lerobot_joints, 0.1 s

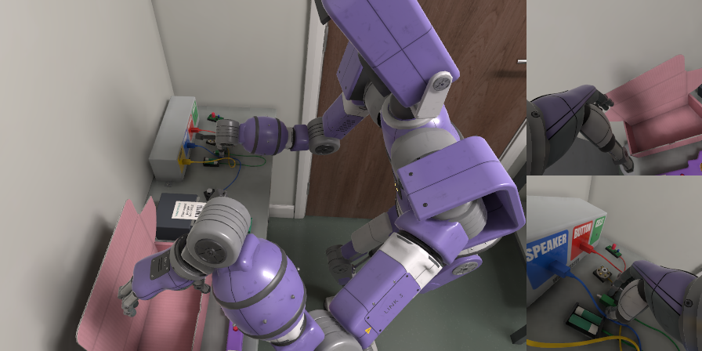R joints 36 17 1 92 -21 -99 96, 465 -403 16, 17 -3 -99, -18 -98 0, 20, tips 15 29 124, 24 64 125, 6 64 125, -10 40 66. L joints 82 33 -15 108 40 -115 24, 545 251 369, 0 0 -100, -100 0 0, 96, tips 15 12 123, 21 -106 124, 4 -106 125, -13 -107 122. Torso joints 438. Base. Camera 405 531 987, -6 -64 -77, -99 11 -2
{"right_j1.pos": 36.5, "right_j2.pos": 17.0, "right_j3.pos": 0.6, "right_j4.pos": 92.3, "right_j5.pos": -21.5, "right_j6.pos": -99.1, "right_j7.pos": 95.6, "right_grip.pos": 21, "right_thumb_x.pos": 14.5, "right_thumb_y.pos": 29.3, "right_thumb_z.pos": 124.0, "right_index_x.pos": 23.9, "right_index_y.pos": 64.1, "right_index_z.pos": 125.5, "right_middle_x.pos": 6.5, "right_middle_y.pos": 64.1, "right_middle_z.pos": 124.9, "right_ring_x.pos": -10.1, "right_ring_y.pos": 40.2, "right_ring_z.pos": 66.4, "left_j1.pos": 81.6, "left_j2.pos": 33.4, "left_j3.pos": -14.5, "left_j4.pos": 108.0, "left_j5.pos": 40.4, "left_j6.pos": -115.2, "left_j7.pos": 24.0, "left_grip.pos": 100, "left_thumb_x.pos": 15.0, "left_thumb_y.pos": 12.0, "left_thumb_z.pos": 123.1, "left_index_x.pos": 21.1, "left_index_y.pos": -105.7, "left_index_z.pos": 124.2, "left_middle_x.pos": 4.0, "left_middle_y.pos": -106.2, "left_middle_z.pos": 125.3, "left_ring_x.pos": -12.5, "left_ring_y.pos": -106.9, "left_ring_z.pos": 121.5, "t1.pos": 437.6, "forward.pos": 0.0, "left.pos": 0.0, "turn_left.pos": 0.0}

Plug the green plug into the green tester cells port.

{"right_j1.pos": 36.5, "right_j2.pos": 17.0, "right_j3.pos": 0.6, "right_j4.pos": 92.3, "right_j5.pos": -21.4, "right_j6.pos": -99.0, "right_j7.pos": 95.7, "right_grip.pos": 12, "right_thumb_x.pos": 14.5, "right_thumb_y.pos": 33.3, "right_thumb_z.pos": 124.0, "right_index_x.pos": 23.9, "right_index_y.pos": 58.9, "right_index_z.pos": 125.5, "right_middle_x.pos": 6.5, "right_middle_y.pos": 59.5, "right_middle_z.pos": 124.9, "right_ring_x.pos": -10.1, "right_ring_y.pos": 39.8, "right_ring_z.pos": 66.2, "left_j1.pos": 81.7, "left_j2.pos": 33.4, "left_j3.pos": -14.5, "left_j4.pos": 107.9, "left_j5.pos": 40.4, "left_j6.pos": -115.2, "left_j7.pos": 24.0, "left_grip.pos": 100, "left_thumb_x.pos": 15.0, "left_thumb_y.pos": 12.0, "left_thumb_z.pos": 123.1, "left_index_x.pos": 21.1, "left_index_y.pos": -105.7, "left_index_z.pos": 124.2, "left_middle_x.pos": 4.0, "left_middle_y.pos": -106.2, "left_middle_z.pos": 125.3, "left_ring_x.pos": -12.6, "left_ring_y.pos": -106.9, "left_ring_z.pos": 121.5, "t1.pos": 437.6, "forward.pos": 0.1, "left.pos": 0.0, "turn_left.pos": 0.0}
